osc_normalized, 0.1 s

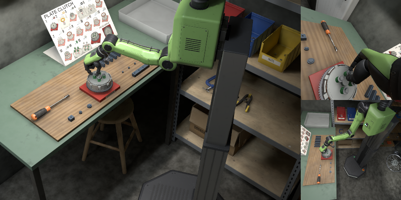R 543 -182 971, -5 -11 -99, 99 8 -6, 5, tips 15 31 124, 16 60 125, 7 44 69, -10 41 61. Base. Camera -66 1321 2317, 15 -71 -69, -97 -24 4

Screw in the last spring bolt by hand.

[0.000, 0.000, 0.000, 0.000, 0.000, 0.000, 0.75, -0.006, -0.007, 0.000, 0.006, 0.007, 0.000, 0.000, 0.000, 0.007, 0.000, 0.000, 0.007, 0.000, 0.000, 0.000]
